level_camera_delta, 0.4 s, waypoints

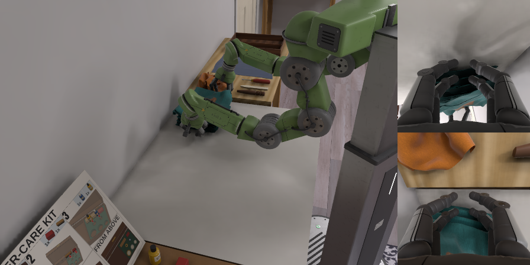R 54 869 1573, -29 95 13, 88 31 -36, 20, tips 18 -18 146, 18 18 146, -18 18 146, -18 -18 146. L -64 881 1295, 0 84 54, -92 -21 33, 20, tips 18 18 147, 18 -18 146, -18 -18 147, -18 18 147. Base. Camera 916, -3 57 82, 100 5 0

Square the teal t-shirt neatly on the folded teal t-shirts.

R515501492500498500501t500500500i500500500m500500500r500499500 L522500493500496500499t500500500i500500500m500497501r500500499 B500500500
